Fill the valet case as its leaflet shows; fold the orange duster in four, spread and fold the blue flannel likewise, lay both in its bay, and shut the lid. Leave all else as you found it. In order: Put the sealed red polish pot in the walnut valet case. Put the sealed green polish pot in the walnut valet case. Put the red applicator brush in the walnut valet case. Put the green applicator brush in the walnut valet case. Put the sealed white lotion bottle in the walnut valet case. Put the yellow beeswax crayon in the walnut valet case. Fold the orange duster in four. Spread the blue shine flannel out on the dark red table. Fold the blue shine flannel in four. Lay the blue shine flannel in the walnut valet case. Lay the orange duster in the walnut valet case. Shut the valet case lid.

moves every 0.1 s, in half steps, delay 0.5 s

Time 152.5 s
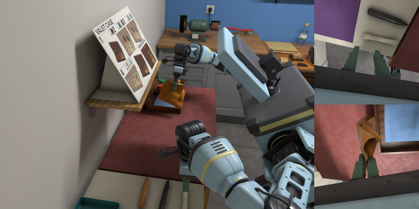C531 R525662565479594473509529595007e602638608 L529667403501600499515500599034e569624338

R504540536501502465500
R507546541503500467500
R508550547506500470500e470498486
R509552553508502480500
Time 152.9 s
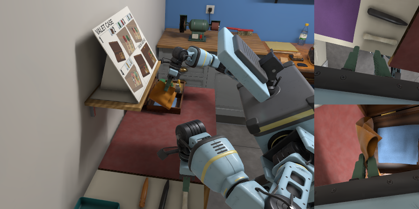C531 R515670574470592476507527596007e602642608 L529667403500600499515500599034e569624338

R510550557510502492500
R509546553512500497500
R508536545510500498500
R505520525506500499500
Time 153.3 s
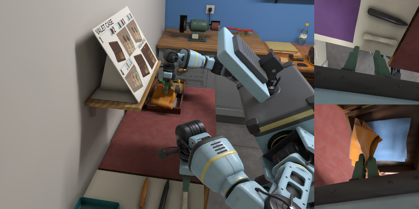C531 R516679582491597477513524596007e596643605 L529667403500600499515500599034e569624338

R502506508
hold
hold
hold
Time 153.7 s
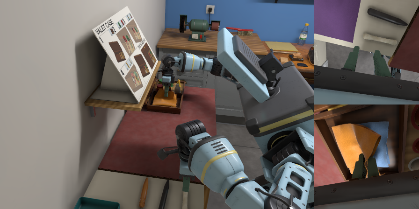C531 R518690594498599485515515598007e596645605 L529667403500600499515500599034e569624338

hold
hold
R500500498
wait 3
R500500500500500500526
hold
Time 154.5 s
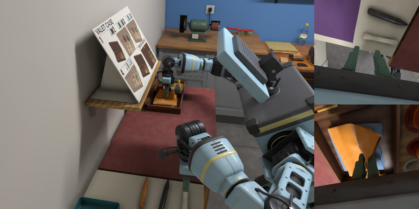C531 R518690595498599486515514598007e596645605 L529667403501600499515500599034e569624338

hold
hold
R502498508500506500500
R503494524500518500500
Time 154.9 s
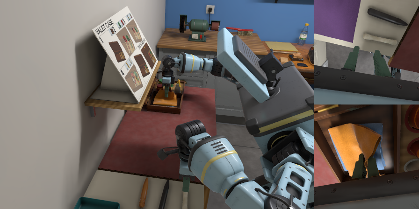C531 R518690595498599486515514598016e596645605 L529667403501600499515500599034e569624338

R505482534502524500500
R507468533502522500500
R500444527501516506500
R488420521503510516500
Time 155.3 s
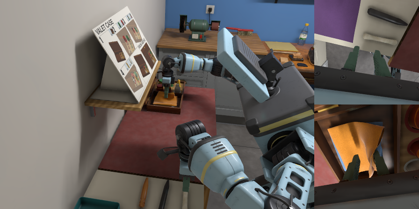C531 R518690596498599486517514598033e596645605 L529667403501600499515500599034e569624338

R479414519508506529500
R469424519513506540500
R462432523514508548500
R460434523515510550500
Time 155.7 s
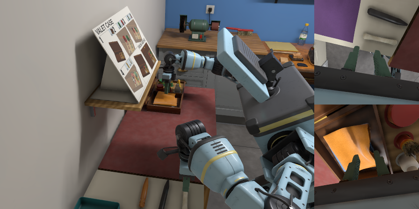C531 R519685602496599487531514594033e598644606 L529667403501600499515500599034e569624338

R458432521515508550500
R454430522515508550500
R446430524512508545500e511490504
R433428521510506535500
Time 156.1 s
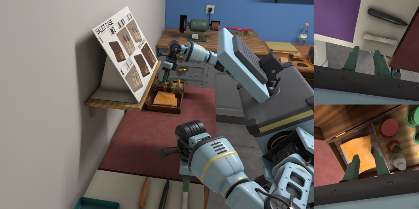C531 R514668606471596494532515593033e602639608 L529667403501600500515500599034e569624338

R422430519507504523500
R417442516504502511500
R425454514501500506500
R440464509
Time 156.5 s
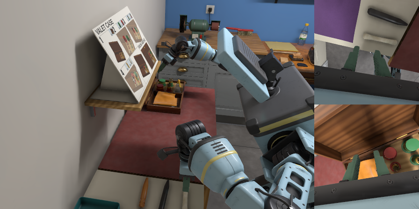C531 R503651612436576508533518593033e609638611 L529667403500600499515500599034e569624338

R462478506
hold
R498500500
hold
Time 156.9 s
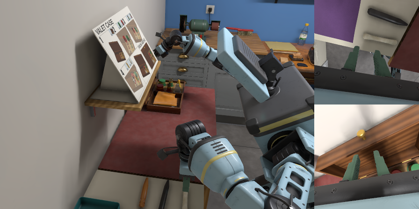C531 R486638615428568511532519593033e595634604 L529667403501600499515500599034e569624338

hold
R485516507500502500503
R470530513
R462538514
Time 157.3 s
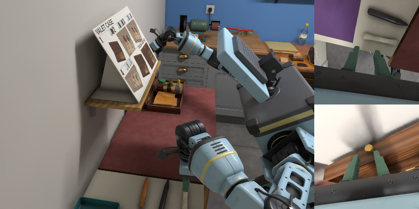C531 R481635616428568511532519593033e590632601 L529667403501600499515500599034e569624338

R466532511
R481518506
R495510503
hold
hold
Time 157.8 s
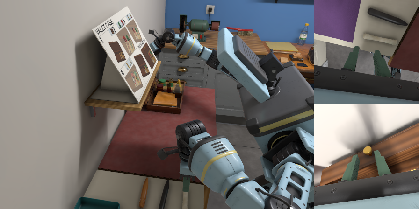C531 R477639618428568512533519593036e586633598 L529667403500600499515500599034e569624338

R500506500500500498482
hold
hold
R500504498500500498494
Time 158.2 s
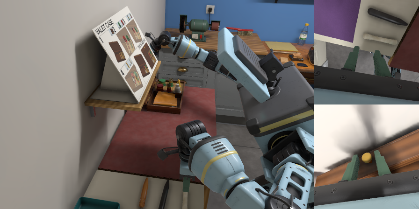C531 R473642619427568512533519593035e584633597 L529667403500600500515500599034e569624338

R504502499
R525494495500500500500
R553486489
R581482485500498500500
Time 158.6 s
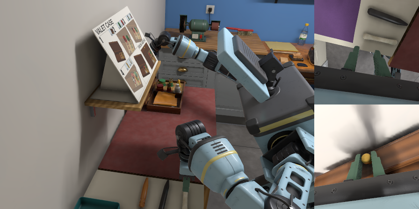C531 R473642619428568512533519593021e583633597 L529667403501600499515500599034e569624338

R599484483500498500500
R606494481
R606504481502498500500
R604516482506496499500
R604526482506496499500
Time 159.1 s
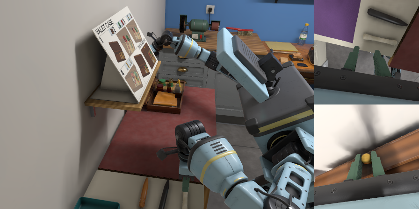C531 R478640618427567512533519593021e589634601 L529667403501600499515500599034e569624338

R601536482506494499500
R597544483506494499500
R591554485508496498500
R585562486508496500500
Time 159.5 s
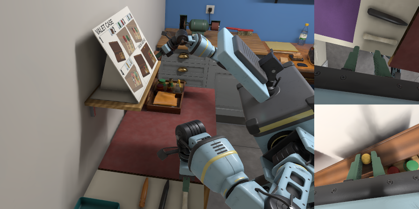C531 R500638615425566512531519593022e610637611 L529667403501600500515500599034e569624338

R579570487506494501500e601502486
R571576489506494501500e592502480
R561582491506494501500e581502478
R554586493508496500500
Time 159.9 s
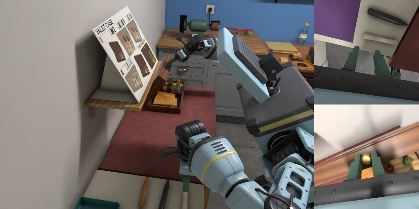C531 R521645611425565511527515595022e633640614 L529667403501600500515500599034e569624338

R540574494506496501500
R528558496504496499500
R520540498504496499500
R514528499
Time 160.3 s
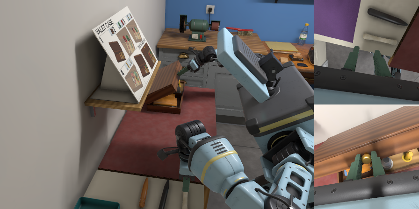C531 R539663608423563512523510597022e659640610 L529667403501600500515500599034e569624338

R512522499
R510518500502500500500
R510512500
R508508500
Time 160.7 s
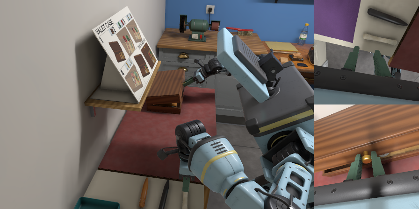C531 R546678607423562512520506598022e666639608 L529667403501600499515500599034e569624338

R508506500
R506504501502500500500
R506504501
R506504501
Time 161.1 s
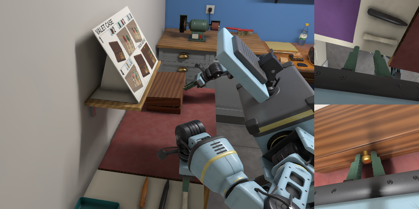C531 R547683607422562512520505598022e667639608 L529667403501600499515500599034e569624338

R506504501
R506504501
R506504501
R506504501
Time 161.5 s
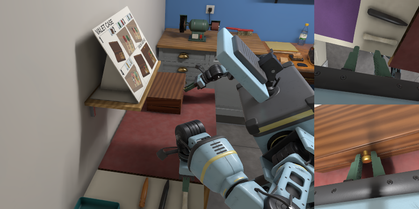C531 R547684607422562513520505598022e667639608 L529667403501600499515500599034e569624338

R506506501502498498500
R506508501
R506508501500500498500
hold
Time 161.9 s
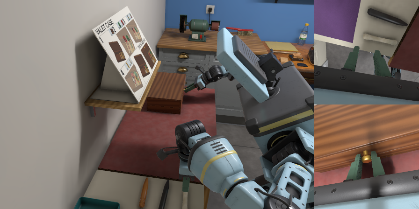C531 R548686607422561513520505598022e667639608 L529667403501600499515500599034e569624338

hold
R500500500500500500500
hold
hold
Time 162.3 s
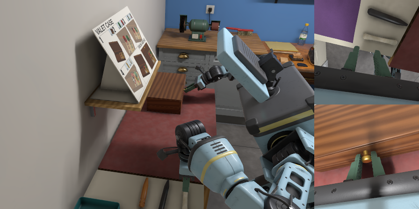C531 R548686607422561512518504598022e667639608 L529667403501600500515500599034e569624338

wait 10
R500500500500500500538
hold
hold
hold
hold
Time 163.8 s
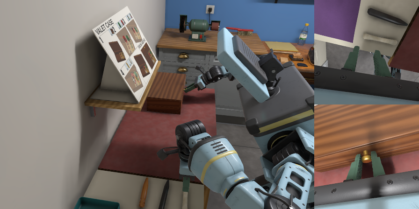C531 R548686607421560512519504598022e667639607 L529667403501600499515500599034e569624338

hold
R504494499500500498500
R516482499499500496500
R520462498
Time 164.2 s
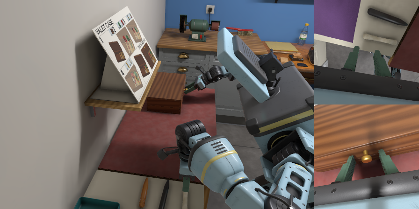C531 R548686607421560512519504598060e667639607 L529667403501600499515500599034e569624338

R516436499
R510422498
R504416499e507500496
R500424500e500508502
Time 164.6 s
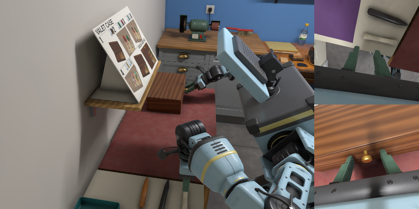C531 R548685607422561512519504598060e667639607 L529667403501600499515500599034e569624338

R498440500
R498462500
R498486500
hold
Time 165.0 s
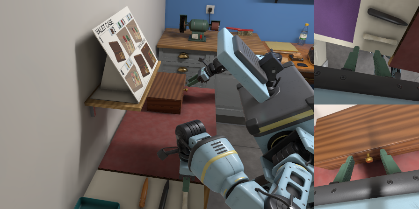C531 R552668607422562512519504598060e672636605 L529667403501600499515500599034e569624338

hold
hold
hold
hold
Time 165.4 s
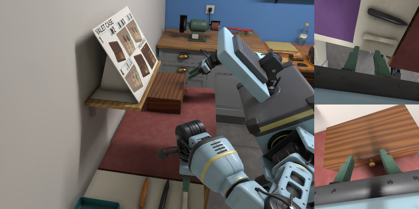C531 R551659606422562512518504598060e671637606 L529667403501600499515500599034e569624338

hold
hold
hold
hold
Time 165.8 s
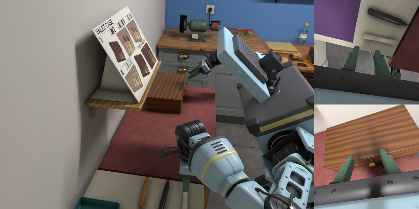C531 R551659607422562512518504598060e671637606 L529667403501600499515500599034e569624338

hold
hold
hold
hold
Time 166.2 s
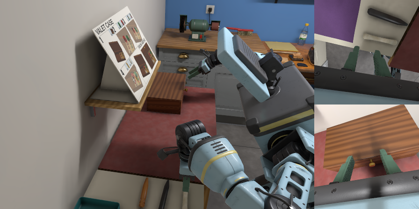C531 R551659607422562512519504598060e671637606 L529667403501600499515500599034e569624338

done
